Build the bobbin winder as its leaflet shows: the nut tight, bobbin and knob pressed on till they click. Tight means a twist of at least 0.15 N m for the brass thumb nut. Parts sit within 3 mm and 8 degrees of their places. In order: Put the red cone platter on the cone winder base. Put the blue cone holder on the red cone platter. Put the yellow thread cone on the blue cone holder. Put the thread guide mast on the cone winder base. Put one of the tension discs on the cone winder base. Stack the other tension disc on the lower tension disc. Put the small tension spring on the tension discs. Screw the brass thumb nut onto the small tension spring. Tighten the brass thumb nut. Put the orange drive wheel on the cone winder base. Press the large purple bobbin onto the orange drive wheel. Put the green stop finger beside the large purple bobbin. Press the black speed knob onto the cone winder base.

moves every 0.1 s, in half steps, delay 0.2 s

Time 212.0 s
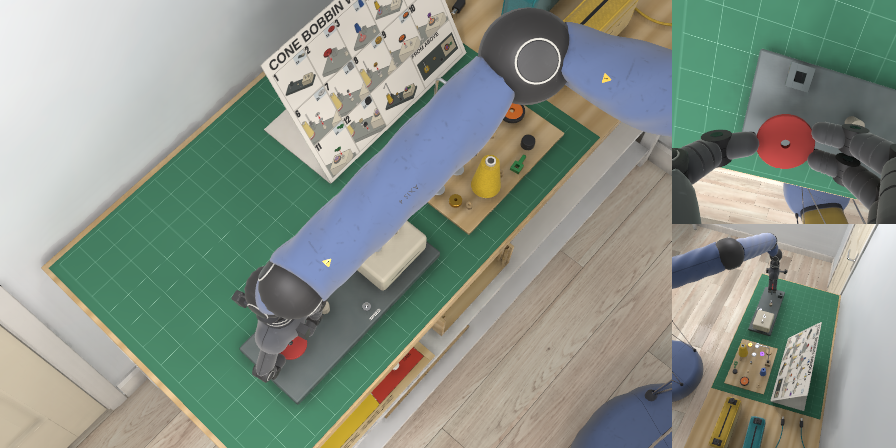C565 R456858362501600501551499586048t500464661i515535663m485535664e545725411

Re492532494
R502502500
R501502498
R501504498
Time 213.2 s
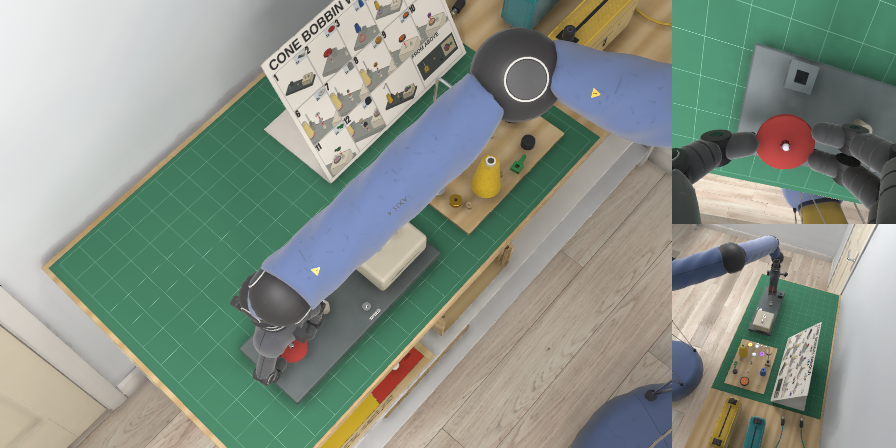C565 R456863362505600501551497586048t500464661i515535663m485535663e543732409

R502510500
R501508498
R501508498
R501508498
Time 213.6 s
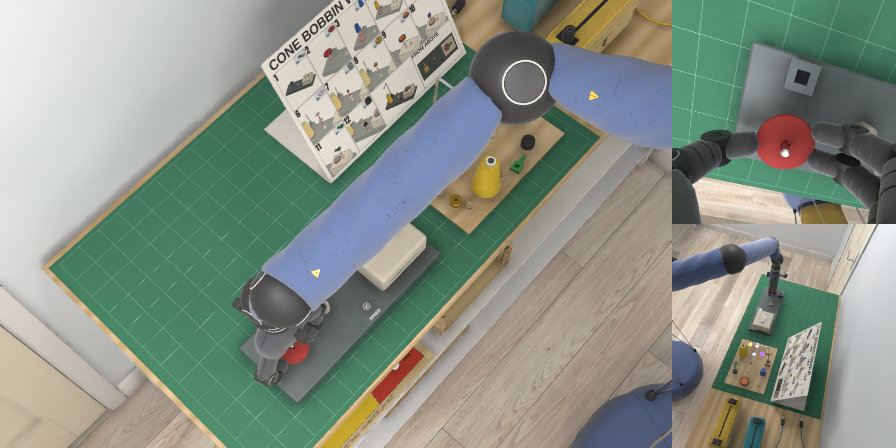C565 R456866363505600501551497586048t500464661i515535663m485535663e543734409

R501508498
R501508498
R502508500
R502508500
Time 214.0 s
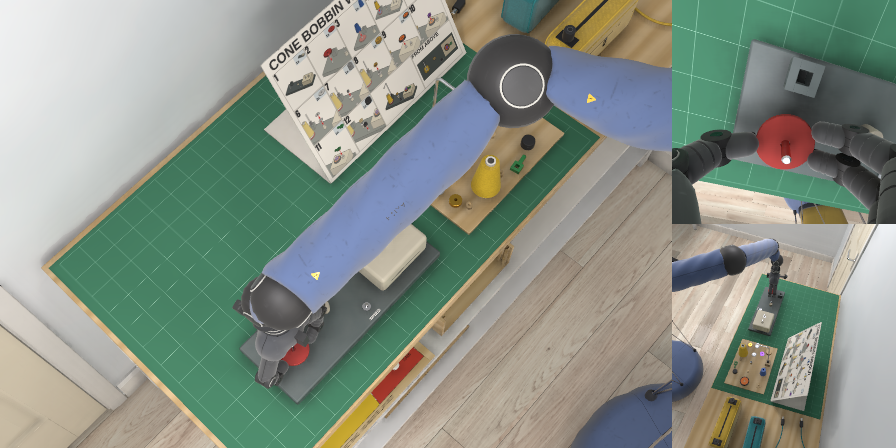C565 R456868362505600501551497586048t500464661i515535663m485535663e543735409

R501510498
R503510497
R503508497
R502508500
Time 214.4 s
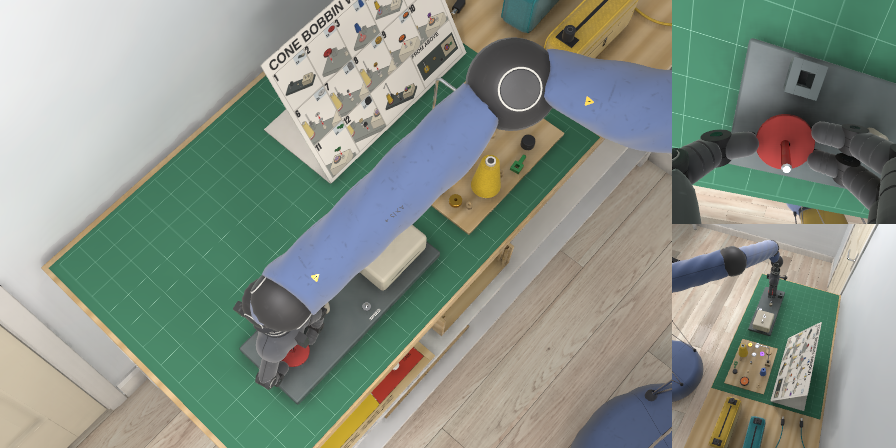C565 R456870363505600501551497586048t500464661i515535663m485535663e542737409

R502508500
R501508498
R501508498
R501508498
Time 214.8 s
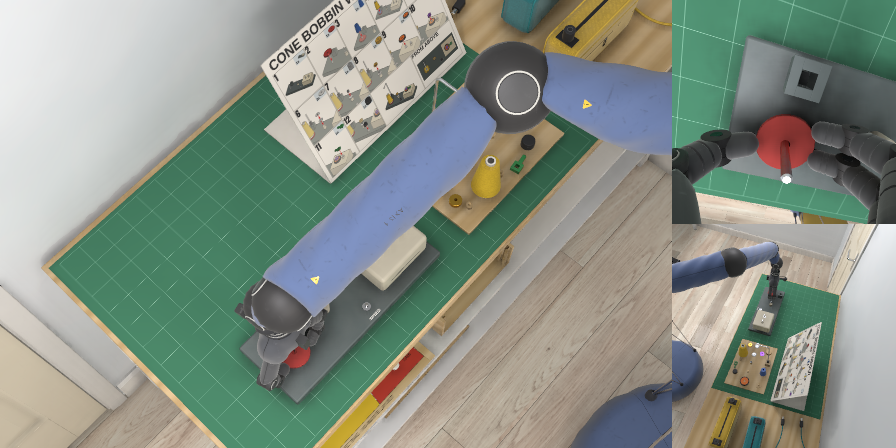C565 R456873363505600501551497586048t500464661i515535663m485535663e542739409

R501508498
R501508498
R501510498t500503499m500498498
R501498498
